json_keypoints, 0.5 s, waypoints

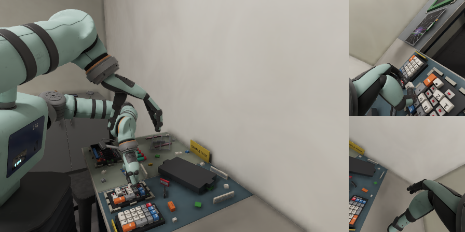R 480 -200 1139, 0 0 -100, 100 0 0, 81, tips 13 -10 103, 18 89 104, 3 90 105. L 447 -27 861, 1 0 -100, -42 91 -1, 5, tips 15 -25 91, 15 -50 92, 5 -37 54. Base. Camera 524 -631 1297, 9 95 -30, 100 -9 2
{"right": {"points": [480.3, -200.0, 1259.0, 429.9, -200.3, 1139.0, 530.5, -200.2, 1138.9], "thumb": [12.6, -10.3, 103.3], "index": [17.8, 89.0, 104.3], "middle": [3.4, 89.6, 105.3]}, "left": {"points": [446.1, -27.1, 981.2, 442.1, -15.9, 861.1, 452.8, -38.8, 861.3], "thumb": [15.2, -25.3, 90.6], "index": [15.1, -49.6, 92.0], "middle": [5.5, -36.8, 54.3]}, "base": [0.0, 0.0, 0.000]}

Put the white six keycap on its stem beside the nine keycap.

{"left": {"points": [426.4, -16.8, 955.2, 422.9, -7.0, 835.3, 431.2, -25.2, 835.2], "thumb": [15.6, -29.1, 89.3], "index": [16.2, -45.9, 90.5], "middle": [5.4, -36.8, 54.2]}, "base": [-0.1, 0.1, 0.000]}
